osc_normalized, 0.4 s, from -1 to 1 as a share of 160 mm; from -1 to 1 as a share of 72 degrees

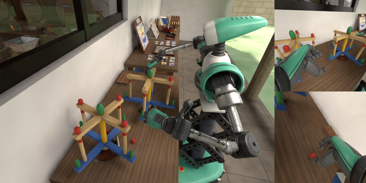R 467 -355 71, 0 0 -100, 84 54 0, 38, tips 15 21 124, 24 73 125, 6 73 125, -10 40 66, -21 39 59. L 332 408 250, -1 -65 -76, -94 28 -22, 46, tips 15 -16 124, 21 -78 125, 4 -77 125, -13 -78 121, -28 -80 109. Base. Camera 317 978 774, 17 -81 -56, -98 -22 2

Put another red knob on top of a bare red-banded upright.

[-0.002, -0.006, -0.152, 0.000, 0.000, 0.000, 0.26, -0.002, 0.009, 0.000, 0.000, -0.013, 0.000, 0.000, -0.013, 0.000, 0.000, 0.000, 0.000, 0.000, 0.000, 0.000, 0.000, 0.000, 0.000, 0.000, 0.000, 0.000, 0.04, 0.000, 0.000, 0.000, 0.000, 0.000, 0.000, 0.000, 0.000, 0.000, 0.000, 0.000, 0.000, 0.000, 0.000, 0.000, 0.000, 0.000, 0.000]
